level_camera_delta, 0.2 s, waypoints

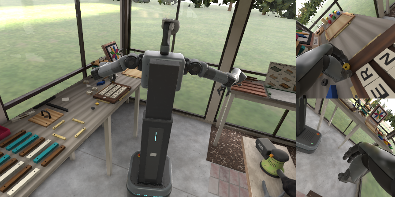R 776 806 1538, 2 100 -1, -94 2 34, 44, tips 17 17 124, 26 77 125, 6 77 124, -13 40 67. L -309 851 1747, -1 100 -1, -44 -1 -90, 18, tips 19 -30 123, 25 -65 125, 6 -63 124, -13 -41 61. Base. Camera 1744, 4 51 86, 100 -8 0

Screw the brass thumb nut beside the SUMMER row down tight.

R500500501500499500501t500500500i500500500m500499500r500500498 L500500500500591499484t501469487i498518493m500514494r500500497 B500500501
